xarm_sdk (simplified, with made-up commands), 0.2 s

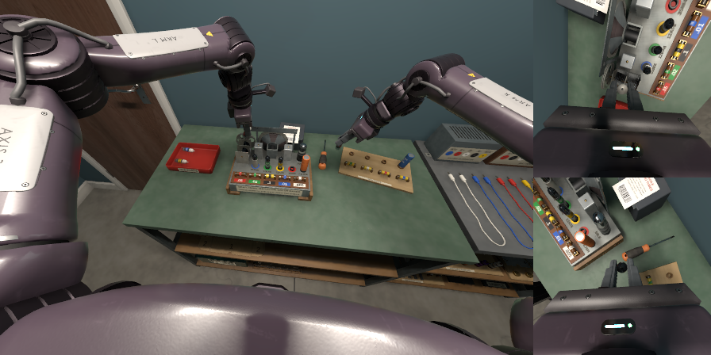R 639 -202 186, 23 41 -88, 88 -48 0, 17. L 635 129 207, 20 -3 -98, -96 -19 -20, 17. Base. Camera 131 6 609, 60 7 -80, 11 -99 0
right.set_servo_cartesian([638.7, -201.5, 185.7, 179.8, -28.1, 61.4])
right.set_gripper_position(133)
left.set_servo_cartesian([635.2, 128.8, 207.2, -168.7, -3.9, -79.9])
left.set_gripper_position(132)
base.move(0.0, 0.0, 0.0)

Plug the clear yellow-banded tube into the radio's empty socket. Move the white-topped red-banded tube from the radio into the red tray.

right.set_servo_cartesian([625.0, -155.2, 203.8, 179.8, -28.1, 69.8])
right.set_gripper_position(1)
left.set_servo_cartesian([648.3, 179.2, 194.8, -165.8, 3.5, -80.3])
left.set_gripper_position(1)
